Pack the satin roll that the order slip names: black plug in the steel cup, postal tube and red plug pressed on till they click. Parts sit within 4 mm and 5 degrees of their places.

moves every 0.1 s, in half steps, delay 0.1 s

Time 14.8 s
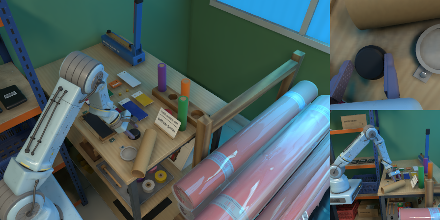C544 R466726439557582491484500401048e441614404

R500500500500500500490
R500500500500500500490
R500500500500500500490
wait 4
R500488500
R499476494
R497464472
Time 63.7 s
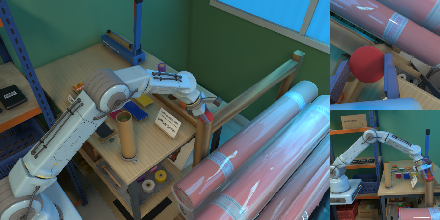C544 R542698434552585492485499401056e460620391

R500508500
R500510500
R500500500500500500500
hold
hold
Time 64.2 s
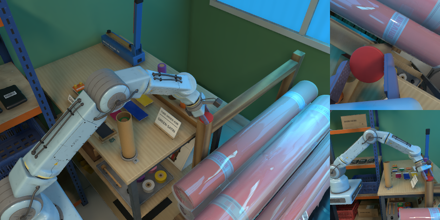C544 R542699434552585492485500401056e460620391

hold
hold
hold
R500500500500500500516
hold
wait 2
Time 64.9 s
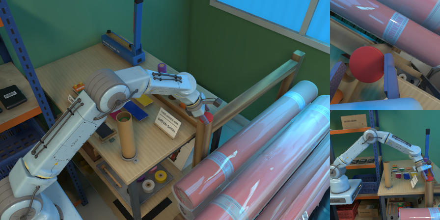C544 R542699434552585492485500401071e460620391

R498500498
R489498496
R477494494
R451486498
R428480508
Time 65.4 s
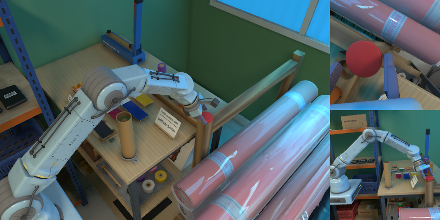C544 R539698433552585492485500401072e458618391

R409474515496502490500
R403472514494504479500
R403472514494504477500
R413474513494504479500
R441486510497502484500
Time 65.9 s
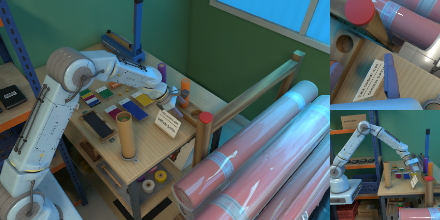C544 R514691437563577488483499402072e438605395

R461494507498502490500
R482498501
hold
R500502500
hold
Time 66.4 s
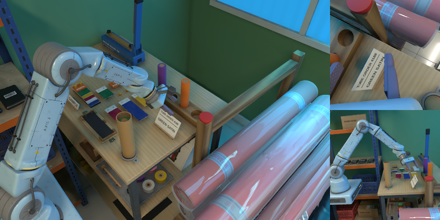C544 R507690438567573486481499402072e430602397

hold
hold
B500497500
B500487500
B501473500
B501460500
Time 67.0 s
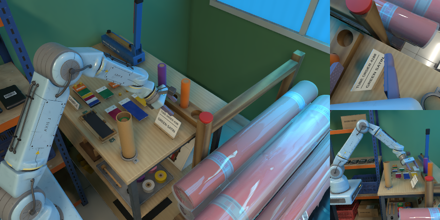C544 R508690437567573486481499402072e431603396

B500450500
B500444500
B501441500
B501443500
B500448500
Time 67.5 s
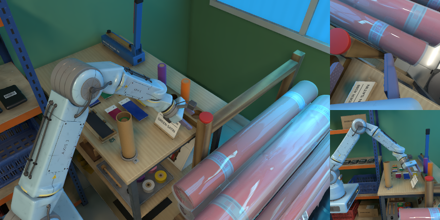C544 R526690416567573486481499402072e449603376

B500455500
B501467500
B500480500
hold
R496498503
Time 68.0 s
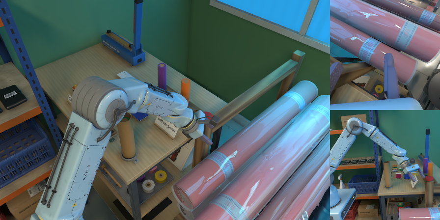C544 R541690400567573486481499402072e463603360

hold
hold
hold
hold
R486494500500500498500
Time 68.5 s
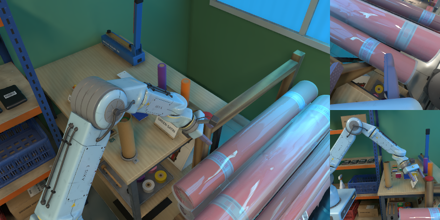C544 R540690401567573486481499402072e463603360

R470486501499502496500
R450476502497504494500
R434470505497504492500
R418464506496504488500
R408460505494506487500
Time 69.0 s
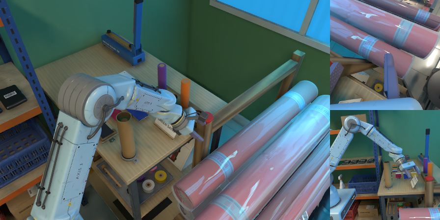C544 R530685401570570484479498402072e456599359

R406460508494506487500
R404460510494506487500
R402458510493506485500
R403460512493504485500
R401460515493504483500
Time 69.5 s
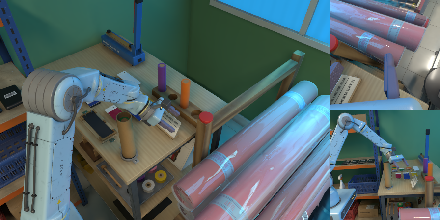C544 R505674404577559477474496403072e439594357

R403462514493504483500
R403464516493504481500
R404466518493506481500
R404468522492504479500
R405474524490504477500
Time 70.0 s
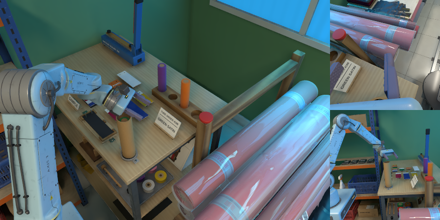C544 R478664408585544470470494405072e425594358

R404496522491504473500
R407522524491502471500
R422552519493500473500
R443578512496500474500
R464594506496500478500
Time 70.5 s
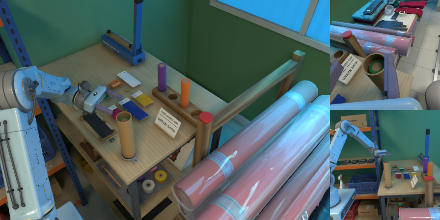C544 R454666415592521466467495406072e408603369

R476598504497500482500
R488600502500500486500
R494602501500498488500e489576557
R498596498500498490500e494574552
R502584498501498492500e495568543
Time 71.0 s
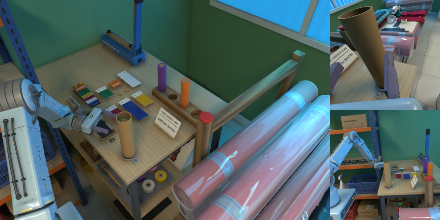C544 R448692416594504467467498406072e400624386

R502562498501498494500e497550531
R502540500
R500518500
hold
hold
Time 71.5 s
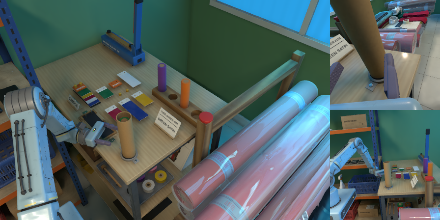C544 R448707415595499468468500405072e399636393

hold
hold
R512502498
R524502496
R539502493
R549502488
